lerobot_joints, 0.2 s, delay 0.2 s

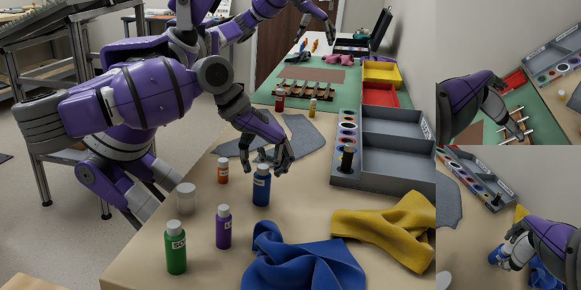R joints 132 101 -82 136 -97 68 -152, 399 -331 87, 0 -1 -100, 99 17 0, 46, tips 15 16 125, 24 77 125, 6 77 125, -10 41 66. L joints 123 77 -47 113 85 -98 33, 466 348 227, 0 0 -100, -100 0 0, 96, tips 15 12 123, 21 -106 124, 4 -106 125, -12 -107 122. Torso joints 295. Base. Camera 473 -967 455, -23 86 -45, 97 26 0
{"right_j1.pos": 132.0, "right_j2.pos": 101.5, "right_j3.pos": -82.2, "right_j4.pos": 136.5, "right_j5.pos": -96.8, "right_j6.pos": 68.3, "right_j7.pos": -152.5, "right_grip.pos": 48, "right_thumb_x.pos": 14.8, "right_thumb_y.pos": 16.4, "right_thumb_z.pos": 124.6, "right_index_x.pos": 24.0, "right_index_y.pos": 77.3, "right_index_z.pos": 125.5, "right_middle_x.pos": 5.9, "right_middle_y.pos": 76.9, "right_middle_z.pos": 125.2, "right_ring_x.pos": -10.0, "right_ring_y.pos": 40.5, "right_ring_z.pos": 66.0, "left_j1.pos": 123.1, "left_j2.pos": 77.3, "left_j3.pos": -47.1, "left_j4.pos": 113.2, "left_j5.pos": 84.7, "left_j6.pos": -97.7, "left_j7.pos": 32.6, "left_grip.pos": 100, "left_thumb_x.pos": 15.1, "left_thumb_y.pos": 12.1, "left_thumb_z.pos": 123.1, "left_index_x.pos": 21.1, "left_index_y.pos": -105.7, "left_index_z.pos": 124.2, "left_middle_x.pos": 4.0, "left_middle_y.pos": -106.2, "left_middle_z.pos": 125.3, "left_ring_x.pos": -12.5, "left_ring_y.pos": -106.9, "left_ring_z.pos": 121.5, "t1.pos": 294.8, "forward.pos": 0.0, "left.pos": 0.0, "turn_left.pos": 0.0}

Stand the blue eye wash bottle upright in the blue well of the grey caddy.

{"right_j1.pos": 132.0, "right_j2.pos": 101.5, "right_j3.pos": -82.2, "right_j4.pos": 136.6, "right_j5.pos": -96.9, "right_j6.pos": 68.2, "right_j7.pos": -152.4, "right_grip.pos": 35, "right_thumb_x.pos": 14.8, "right_thumb_y.pos": 23.4, "right_thumb_z.pos": 124.6, "right_index_x.pos": 24.0, "right_index_y.pos": 72.3, "right_index_z.pos": 125.5, "right_middle_x.pos": 5.9, "right_middle_y.pos": 71.9, "right_middle_z.pos": 125.2, "right_ring_x.pos": -9.9, "right_ring_y.pos": 40.6, "right_ring_z.pos": 65.5, "left_j1.pos": 123.1, "left_j2.pos": 77.3, "left_j3.pos": -47.0, "left_j4.pos": 113.3, "left_j5.pos": 84.7, "left_j6.pos": -97.7, "left_j7.pos": 32.6, "left_grip.pos": 100, "left_thumb_x.pos": 15.1, "left_thumb_y.pos": 12.1, "left_thumb_z.pos": 123.1, "left_index_x.pos": 21.1, "left_index_y.pos": -105.7, "left_index_z.pos": 124.2, "left_middle_x.pos": 4.0, "left_middle_y.pos": -106.2, "left_middle_z.pos": 125.3, "left_ring_x.pos": -12.5, "left_ring_y.pos": -106.9, "left_ring_z.pos": 121.5, "t1.pos": 294.8, "forward.pos": -0.1, "left.pos": -0.2, "turn_left.pos": 0.0}
